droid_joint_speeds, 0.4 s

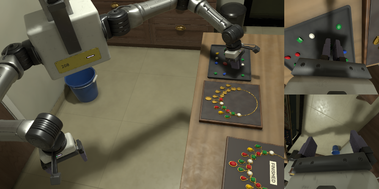R joints 96 28 -80 79 -87 103 -128, 603 -151 1054, 0 0 -100, 0 -100 0, 94. L joints 95 102 -110 91 84 -60 16, 335 714 845, 24 11 -96, 42 -91 0, 11. Torso joints 253. Camera 1068 -1 1742, -65 18 -74, 40 91 -13

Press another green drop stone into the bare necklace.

[0.00, 0.00, 0.00, 0.00, 0.00, 0.00, 0.00, 0.00, -0.04, -0.16, 0.17, 0.32, -0.27, -0.27, 0.99, 1.00, 0.000]
